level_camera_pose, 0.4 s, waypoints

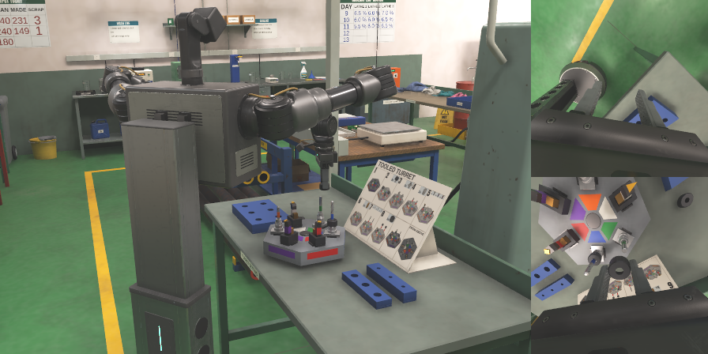R 196 525 1760, 2 100 -1, -3 1 100, 34. L -359 520 2070, 0 100 0, 71 0 71, 58. Base. Camera 751, -1 27 96, 100 2 0
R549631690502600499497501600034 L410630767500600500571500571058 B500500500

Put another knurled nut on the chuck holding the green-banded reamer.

R546636693501600500487500599000
